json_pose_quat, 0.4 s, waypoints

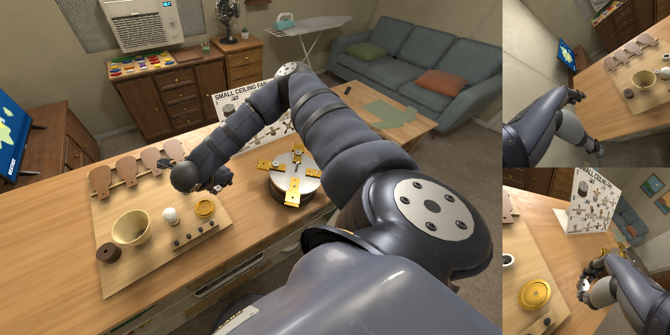R 460 -195 167, 0 0 -100, 40 -92 0, 19, tips 15 29 124, 24 64 126, 6 62 124, -10 43 56, -22 42 51. L 380 332 432, 0 0 -100, -100 0 0, 96, tips 15 12 123, 21 -106 124, 4 -106 125, -13 -107 122, -28 -104 102. Base. Head -40 50. Camera 110 -49 714, 49 -41 -77, -64 -77 0
{"right": {"position": [0.460, -0.195, 0.167], "rotation": [0.000, -0.979, -0.205, -0.001], "gripper": 0.019, "thumb": [0.015, 0.029, 0.124], "index": [0.024, 0.064, 0.126], "middle": [0.006, 0.062, 0.124], "ring": [-0.010, 0.043, 0.056], "little": [-0.022, 0.042, 0.051]}, "left": {"position": [0.380, 0.332, 0.432], "rotation": [0.001, 0.707, -0.707, 0.000], "gripper": 0.096, "thumb": [0.015, 0.012, 0.123], "index": [0.021, -0.106, 0.124], "middle": [0.004, -0.106, 0.125], "ring": [-0.013, -0.107, 0.122], "little": [-0.028, -0.104, 0.102]}, "base": [0.000, 0.000, 0.000], "head": [-0.695, 0.881]}

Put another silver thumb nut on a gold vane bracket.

{"right": {"position": [0.467, -0.336, 0.190], "rotation": [0.000, -0.990, -0.141, -0.004], "gripper": 0.004, "thumb": [0.017, 0.049, 0.118], "index": [0.022, 0.051, 0.122], "middle": [0.006, 0.056, 0.122], "ring": [-0.010, 0.043, 0.055]}, "head": [-0.694, 0.880]}
